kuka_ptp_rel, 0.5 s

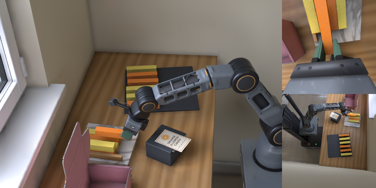R joints -14 25 80 -12 52 26, 625 107 108, 43 -6 -90, -13 -99 1, 24. Torso joints 333. Camera 388 1377 1292, 11 -78 -61, -99 -9 -6

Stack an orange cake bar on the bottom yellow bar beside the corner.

PTP_REL {A1 0.01, A2 2.13, A3 -0.09, A4 -0.19, A5 -2.21, A6 1.10}
GRIP(22.6)
